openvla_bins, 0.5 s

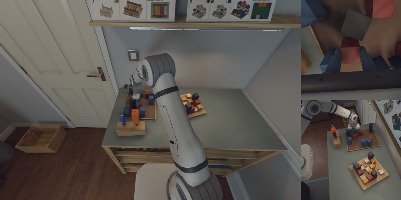R -92 21 899, 0 69 72, 19 -71 68, 36. Base. Camera 755, 0 -69 -72

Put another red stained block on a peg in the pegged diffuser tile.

130 86 83 128 128 128 65 128 128 128
